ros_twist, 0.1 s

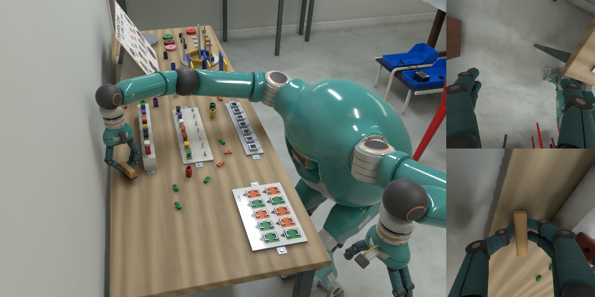R 687 -208 836, -1 11 -99, -99 -16 -1, 14, tips 0 -15 145, 12 16 146, -12 16 146. L 374 494 915, -1 0 -100, 0 -100 0, 126, tips 0 75 145, 12 -74 147, -12 -74 147. Base. Camera 883 767 1640, -38 -69 -61, -87 49 0

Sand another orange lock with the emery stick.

right_twist: {linear: {x: -0.020, y: -0.022, z: 0.117}, angular: {x: -0.02, y: 0.01, z: -0.04}}
right_gripper: {position: 0.000}
right_thumb: {thumb_x: 0.000, thumb_y: 0.000, thumb_z: 0.000}
right_index: {index_x: 0.000, index_y: 0.000, index_z: 0.000}
right_middle: {middle_x: 0.000, middle_y: 0.000, middle_z: 0.000}
left_twist: {linear: {x: 0.000, y: 0.000, z: 0.000}, angular: {x: 0.00, y: 0.00, z: 0.00}}
left_gripper: {position: 0.126}
left_thumb: {thumb_x: 0.000, thumb_y: 0.000, thumb_z: 0.000}
left_index: {index_x: 0.000, index_y: 0.000, index_z: 0.000}
left_middle: {middle_x: 0.000, middle_y: 0.000, middle_z: 0.000}
cmd_vel: {linear: {x: 0.000, y: 0.000}, angular: {z: 0.00}}
